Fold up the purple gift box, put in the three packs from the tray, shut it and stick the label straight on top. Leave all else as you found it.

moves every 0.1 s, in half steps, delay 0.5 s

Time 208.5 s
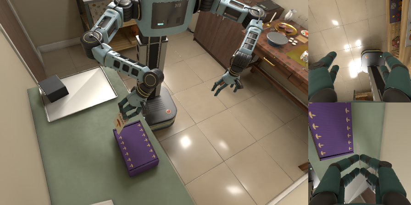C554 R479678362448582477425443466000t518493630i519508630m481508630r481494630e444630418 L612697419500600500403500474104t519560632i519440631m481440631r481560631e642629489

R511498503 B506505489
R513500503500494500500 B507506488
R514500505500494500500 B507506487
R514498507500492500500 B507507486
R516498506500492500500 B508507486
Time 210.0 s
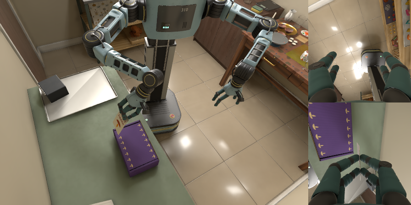C554 R479678362448582477425443465000t518493630i519508630m481508630r481494630e445630420 L610697401500600500401500487104t519560632i519440631m481440631r481560631e649629465

R524498506500490500500 B512510479
R524498506500490500500 B512510478
R522500507500490500500 B512511477
R524500506500488500500 B512511477
R524498506500488500500 B512511477
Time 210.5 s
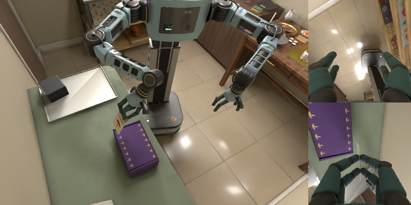C554 R478678362448582477425443466000t518493630i519508630m481509630r481495630e446630421 L607697390500600500400500495104t519560632i519440631m481440631r481560631e651629453

R526498506499488498500 B513511477
R525498508499488498500 B513511476
R524500506500488500500 B513511475
R524500506500488500500 B513511475
R527498507498488501500 B514512475
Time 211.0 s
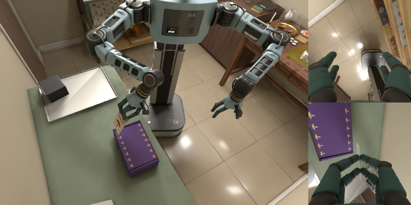C554 R479678362448582477426443466000t518493630i519508630m481508631r481494630e447630422 L604697379500600500400500503104t519560632i519440631m481440631r481560631e652629438

R529498507500488500500m500498499 B514512475
R529500507500488500500 B514512475
R529500507500488500500 B514512475
R527500507500488500500 B514512475
R527498507500488500500 B514512474
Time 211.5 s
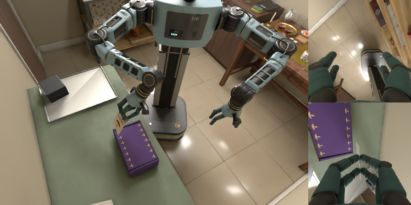C554 R478678362448582477425443466000t518493630i519508630m481508631r481494630e448631424 L599697367500600500401500512104t519560632i519440631m481440631r481560631e652629422

R527498507500488500500 B514512474
R527498507499488498500 B514512474
R529500507499488498500 B514512474
R527500507500488500500 B514512474
R527500507500488500500 B514512475
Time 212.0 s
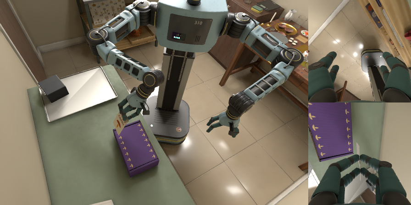C554 R479678361448582476426443466000t518493630i519508630m481508630r481494630e449631424 L593697355500600500402500521104t519560632i519440631m481440631r481560631e651629405

R527498507500488500500 B514512475
R527498507500488500500 B514512475
R527498507500488500500 B514512474
R527498507500488500500 B513511475
R526500506500488500500 B513511475
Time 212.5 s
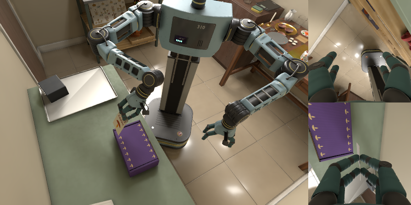C554 R478678361448582477425443466000t518493630i519508630m481508630r481494630e450631425 L586697345500600500404500529104t519560632i519440631m481440631r481560631e648629388

R527500507500488500500 B513511475
R527500507500488500500 B514512475
R526498506500488500500 B513511476
R526498506500488500500 B513511477
R524498506500488500500 B513511477
